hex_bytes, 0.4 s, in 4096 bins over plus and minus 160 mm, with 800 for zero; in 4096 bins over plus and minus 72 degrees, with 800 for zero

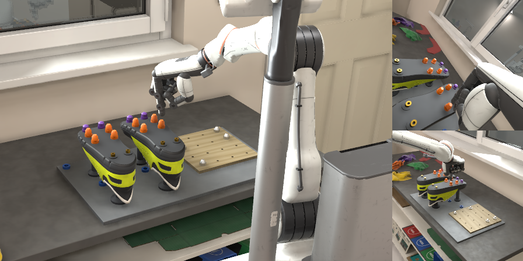R -66 769 1713, -20 98 7, -91 -21 35, 0, tips 30 63 114, 24 67 177, 9 62 106, -14 57 94, -32 55 85. Base. Camera 981, 2 44 90, 100 -4 0

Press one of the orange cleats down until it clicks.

7F980282F78D80B7BFFFF800800800800800800800800800800800800800800800800800800
